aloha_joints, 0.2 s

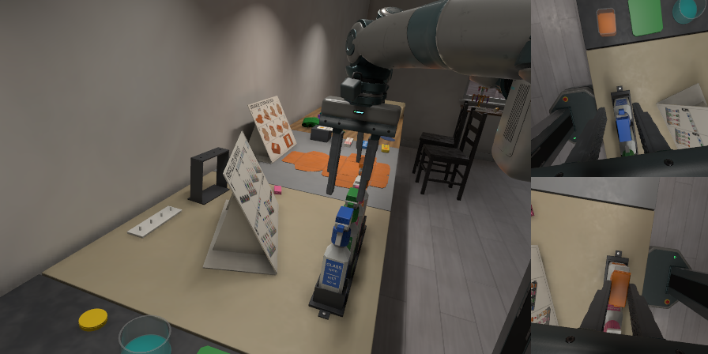R joints 109 22 -115 125 -81 72 7, 443 -90 250, -5 -11 -99, -100 1 5, 29. L joints 118 69 -115 131 -82 85 -30, 440 356 311, 0 0 -100, 100 0 0, 45. Torso joints 848. Base. Camera 376 998 563, 31 -88 -36, -93 -36 9
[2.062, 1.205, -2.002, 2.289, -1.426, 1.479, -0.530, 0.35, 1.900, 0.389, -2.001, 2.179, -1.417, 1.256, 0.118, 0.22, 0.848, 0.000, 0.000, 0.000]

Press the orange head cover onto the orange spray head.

[2.062, 1.205, -2.002, 2.289, -1.426, 1.479, -0.530, 0.35, 1.895, 0.397, -2.006, 2.196, -1.439, 1.247, 0.133, 0.15, 0.848, 0.000, 0.000, 0.000]
